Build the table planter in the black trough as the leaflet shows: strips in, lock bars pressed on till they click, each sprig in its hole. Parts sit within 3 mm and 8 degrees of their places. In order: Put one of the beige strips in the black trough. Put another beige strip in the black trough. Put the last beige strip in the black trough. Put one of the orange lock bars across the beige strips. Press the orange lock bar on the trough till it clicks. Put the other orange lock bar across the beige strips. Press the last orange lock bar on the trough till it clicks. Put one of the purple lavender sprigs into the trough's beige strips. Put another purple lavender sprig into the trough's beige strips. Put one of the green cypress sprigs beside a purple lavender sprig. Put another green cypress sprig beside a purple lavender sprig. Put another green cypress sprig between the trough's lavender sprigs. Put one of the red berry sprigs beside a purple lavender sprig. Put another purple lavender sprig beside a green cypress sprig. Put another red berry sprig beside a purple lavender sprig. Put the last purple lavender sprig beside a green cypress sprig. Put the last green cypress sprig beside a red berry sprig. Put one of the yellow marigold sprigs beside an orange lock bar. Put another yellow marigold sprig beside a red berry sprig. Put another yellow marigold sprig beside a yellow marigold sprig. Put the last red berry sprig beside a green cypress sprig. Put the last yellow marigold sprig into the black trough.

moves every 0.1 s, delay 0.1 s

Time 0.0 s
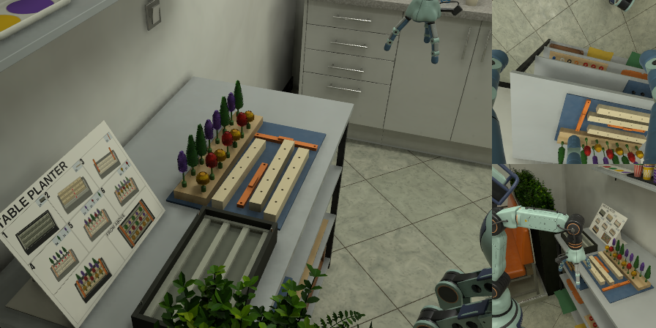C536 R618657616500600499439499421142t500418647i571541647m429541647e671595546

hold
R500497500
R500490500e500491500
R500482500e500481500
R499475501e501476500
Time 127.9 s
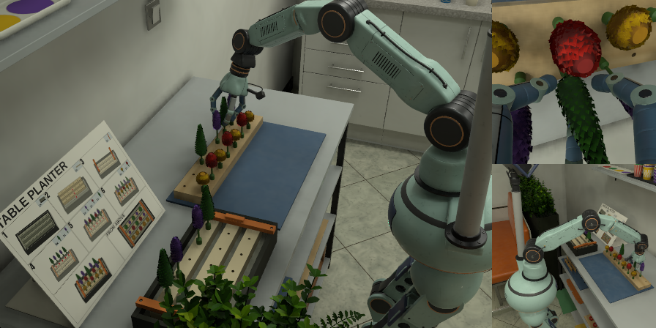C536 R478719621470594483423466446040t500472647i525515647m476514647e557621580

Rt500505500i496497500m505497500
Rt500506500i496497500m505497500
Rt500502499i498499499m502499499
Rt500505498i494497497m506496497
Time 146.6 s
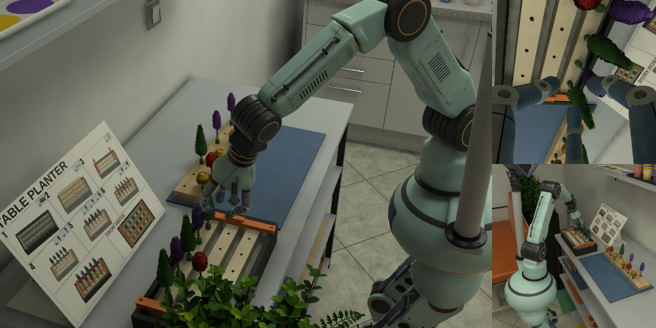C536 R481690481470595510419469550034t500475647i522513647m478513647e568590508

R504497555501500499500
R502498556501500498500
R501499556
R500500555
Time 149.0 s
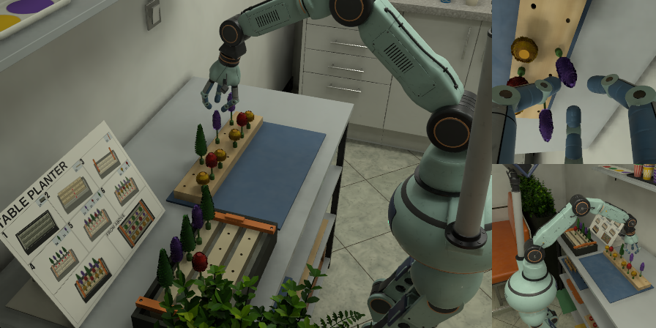C536 R473698607475596510417474549034t500475647i522512647m478512647e559603562

hold
R500503500
R499518500
R498535500
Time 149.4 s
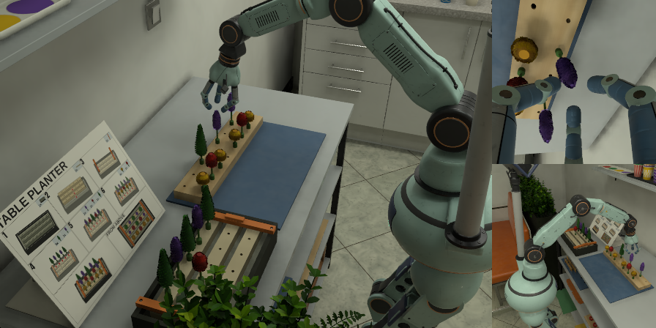C536 R473700607475596509417474549034t500475647i522512647m478512647e559603562

R499537500
R500528500
R500515499
hold
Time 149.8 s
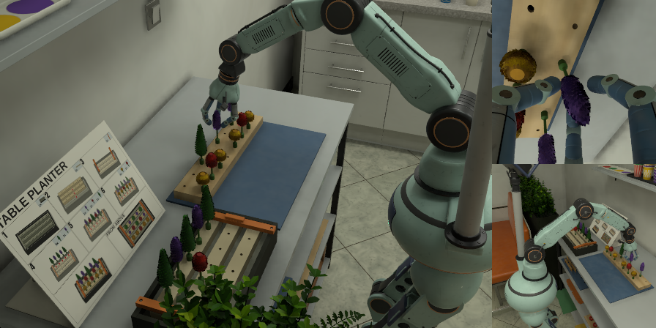C536 R473714607476597509417474550034t500475647i522512647m478512647e555609564

R500500500
Rt500506500i495497500m505497500
hold
Rt500506500i495497500m505497500
Rt500506500i494497500m506497500
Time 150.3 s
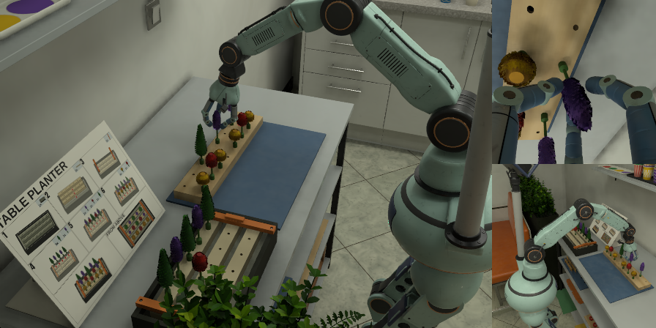C536 R473714607476597509417474550029t500478647i520511647m480511647e555609564

Rt500506500i495497500m505497500
Rt500502499i497499499m503499499
Rt500504497i493496496m507496496
Rt500507495i489494493m511494493
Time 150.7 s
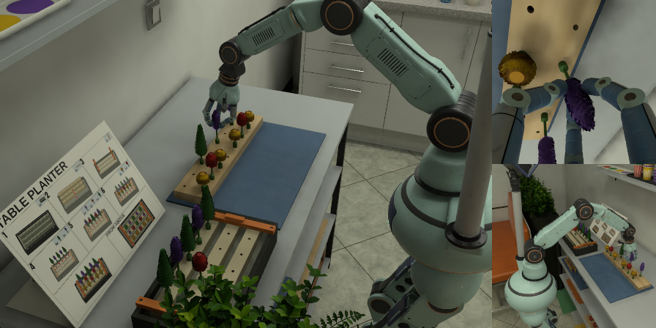C536 R473714607476597509417474550021t500483648i517510648m483509648e555609564

Rt500509495i488493493m512493493
Rt500509496
hold
hold
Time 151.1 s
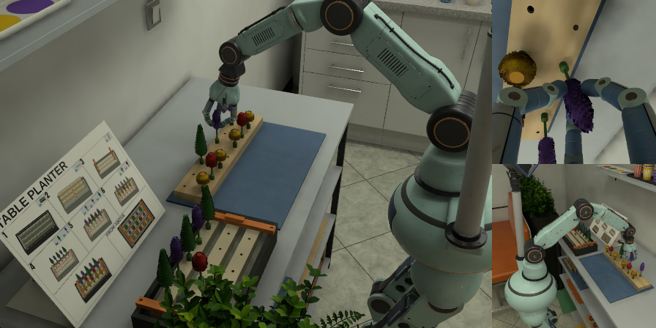C536 R473714607476597509417474550019t500483646i515509646m484508646e555609564

R500487500
R502474498
R508469487500499500500
R515471474500498500500
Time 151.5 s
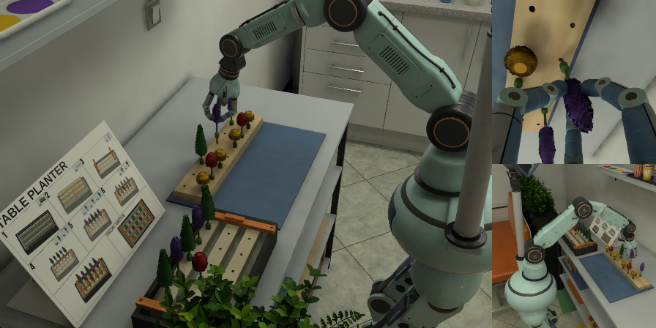C536 R474707606475596509417474549019t500483646i515509646m484508646e556607563

R520474464500498499500
R523477458500497499500
R523480455499497499500
R522481453499497499500
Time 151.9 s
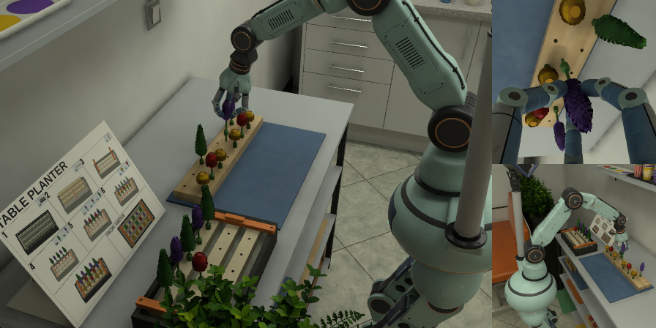C536 R482696590475596509415474546019t500483646i515508646m484508646e566594554

R518485451500497499500
R513488448500497499500
R507492446499496499500
R502496446499496499500
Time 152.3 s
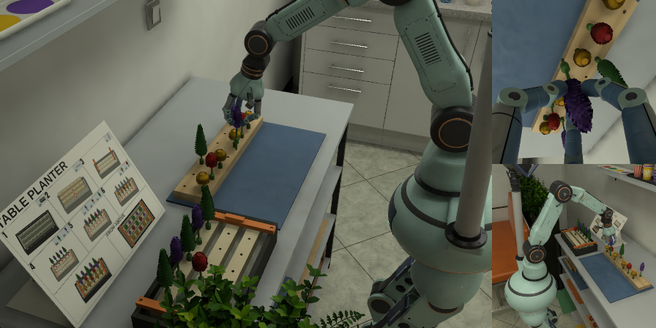C536 R489689568475597508413474542019t500483646i515508646m484508646e576584543

R498499446499497499500
R497500445499497499500
R497500445499497499500
R496500445499497499500
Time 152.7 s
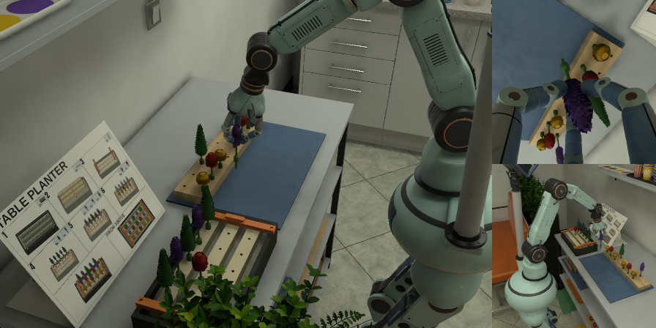C536 R489689547476597507411476538019t500483646i515508646m484508646e578582535

R496500445499497500500
R496500445499497500500
R497500445499497500500
R497500446500496500500
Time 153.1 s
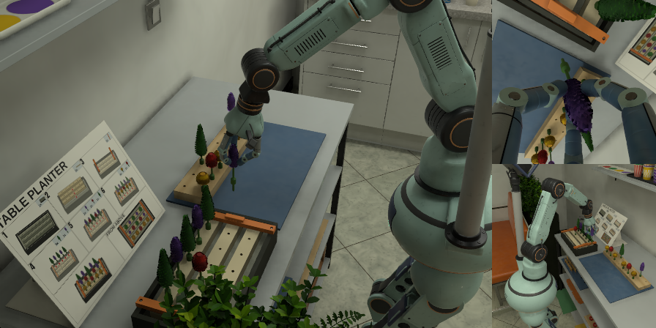C536 R487689522477597505409476535019t500483646i515508646m484508646e577582528

R496500446500496500500
R497500445499497499500
R496500445499497499500i490493495m511495495
R496500446499497500500
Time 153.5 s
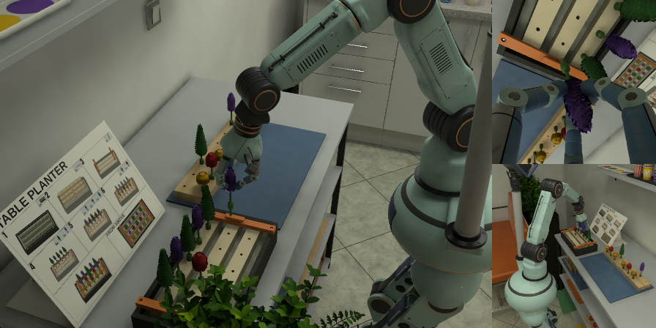C536 R486689498477597504407477530019t500483646i515508646m484508646e573585519

R497500446499497500500
R497500445499497500500
R497500445499497500500
R495500447499497500500
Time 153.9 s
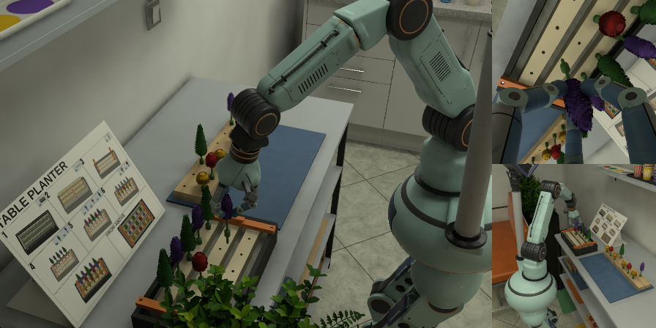C536 R485689474477597503406477526019t500483646i516508646m485508646e569590509

R487500449499496500500
R478500452500496500500
R466500460500497500500
R459502470499497500500
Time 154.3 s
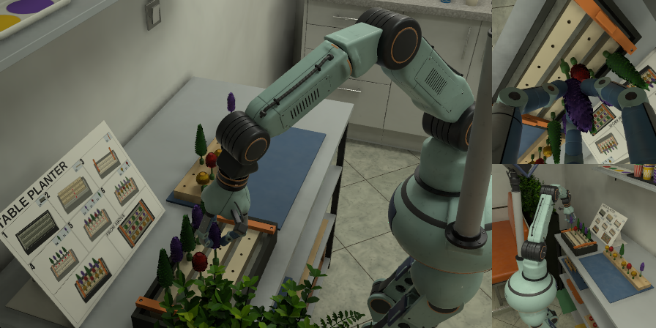C536 R479689452478598502405478521019t500483646i516508646m485508646e562600497

R467513482
R481521491
R492515497499499501500
hold
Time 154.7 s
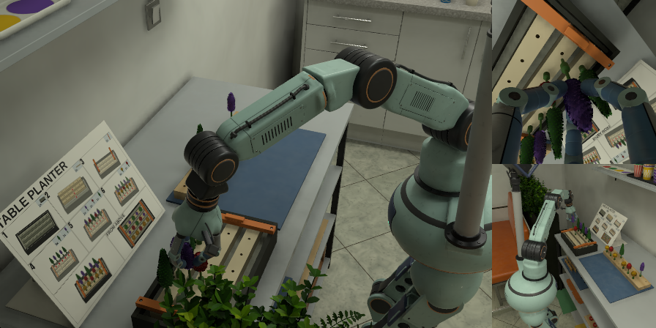C536 R466695442479598501404479519019t500483646i516508646m485508646e552616489

R499500500
R500500500
R500502500
R501507498i489494495m510493495
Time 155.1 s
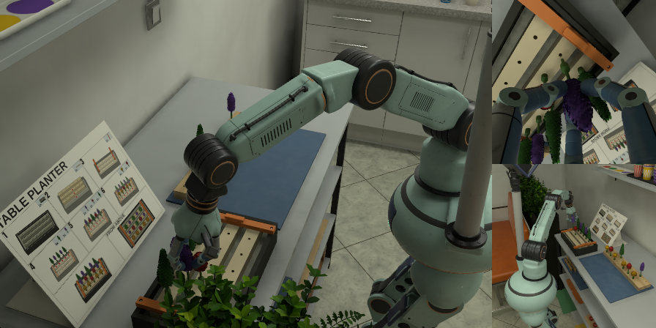C536 R465695442478598500404478518019t500483646i516508646m485508646e551617489

R502512497501500501500
R501511499
R500508501
R499506502
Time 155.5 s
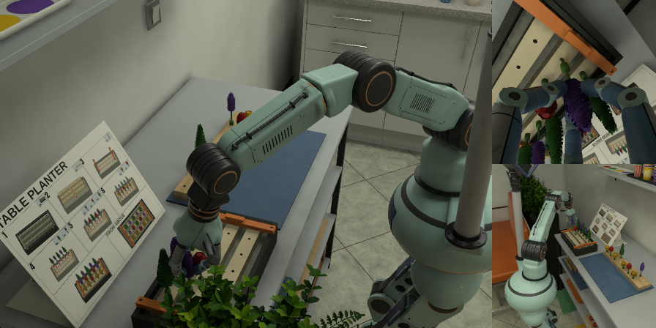C536 R466699441477597501404477518019t500483646i515508646m484508646e551618488

R498505502
R499505502
R500505501
hold
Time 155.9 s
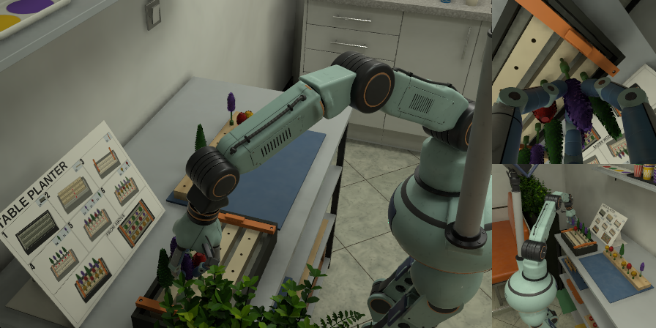C536 R465702442477597501404477518019t500483646i515508646m484508646e551618488

hold
hold
R500505500
R500511499m511495494
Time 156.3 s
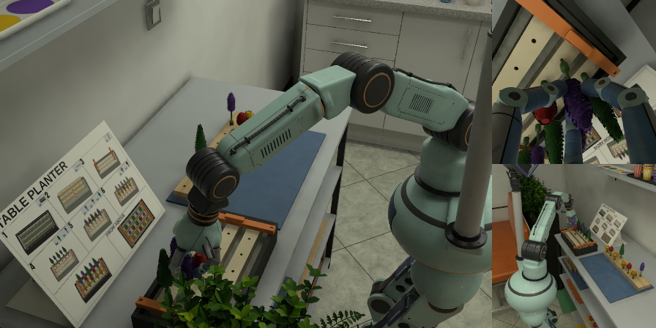C536 R465702442477597501404477518019t500483646i515508646m484508646e551618488

R500513499
R500512500t500507497i492495496m509496496
R500507500t500502499i497498499m503498499
Rt500499500i501501500m499500500
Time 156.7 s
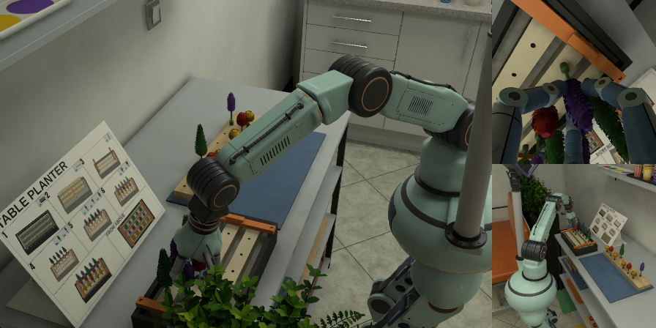C536 R466707442477597501404477518019t500483646i516508646m484508646e550620488

R500503500t500496500i503501500m497501500
Rt500495500i504502500m495502500
Rt500494500i505503500m495503500
Rt500496500i503502500m497502500
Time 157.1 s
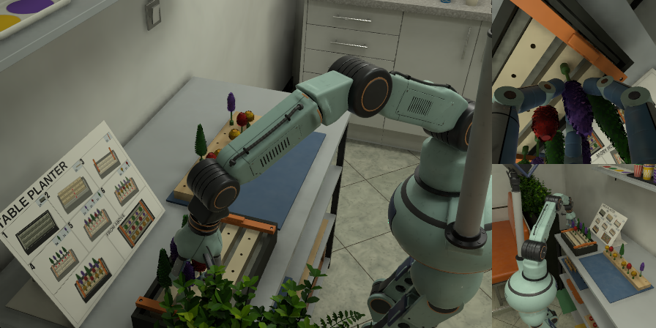C536 R466708442477597501404477518027t500479646i519510647m481510646e550620488

Rt500498500
Rm500501500
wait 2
R500481501
R500464504t500495500i504503500m496503500
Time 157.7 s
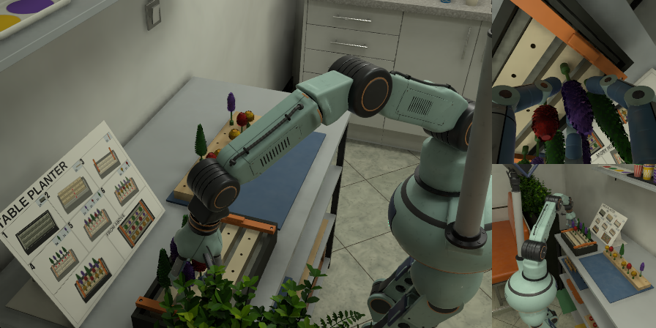C536 R466707442477597501404477518032t500476646i521511647m479512646e550620488

R502462517500501500500
R502469533
R503475544500502501500
R503480549
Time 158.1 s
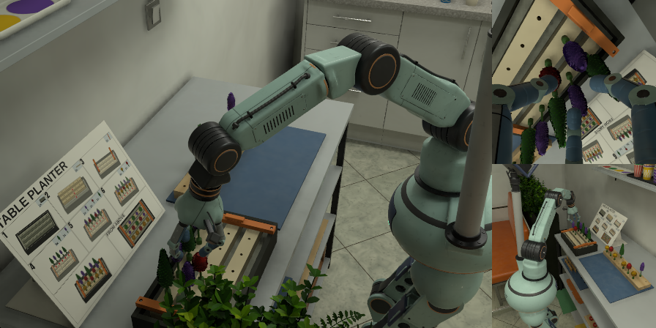C536 R466693450477597501405477519041t500471646i524514647m476514646e553611493

R504482550501502501500
R503483550501503501500
R503485551501502501500
R503488552501502501500
